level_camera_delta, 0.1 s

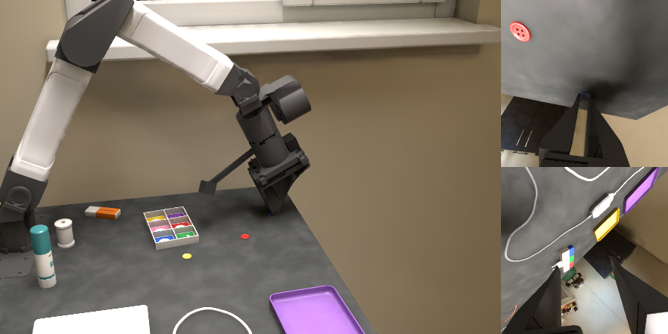R -50 380 229, 62 64 45, -3 -55 83, 75. L 44 502 939, 41 90 12, -29 0 96, 14. Camera 516, 0 41 91, 100 -1 0

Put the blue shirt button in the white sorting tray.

R500500500 L500491500500500501499
